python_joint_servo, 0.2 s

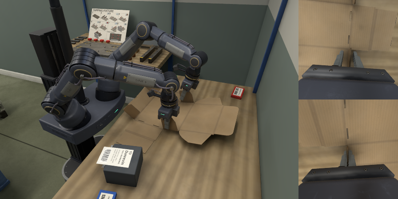R joints -17 50 8 68 -25 73 32, 557 -45 873, -1 0 -100, -1 100 0, 2. L joints -9 47 -5 61 -14 89 11, 546 188 889, -25 0 -97, 0 100 0, 30. Torso joints 408. Base. Camera 805 -650 1471, -40 72 -57, 88 47 -3
right.servo_j([-0.297, 0.864, 0.138, 1.187, -0.442, 1.274, 0.560])
right.gripper.move(0.002)
left.servo_j([-0.163, 0.818, -0.088, 1.071, -0.251, 1.548, 0.184])
left.gripper.move(0.030)
torso.move(0.408)
base.move(0.000, 0.000, 0.000)

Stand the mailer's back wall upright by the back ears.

right.servo_j([-0.337, 0.746, 0.108, 1.410, -0.542, 1.029, 0.665])
right.gripper.move(0.000)
left.servo_j([-0.167, 0.773, -0.088, 1.151, -0.252, 1.506, 0.194])
left.gripper.move(0.027)
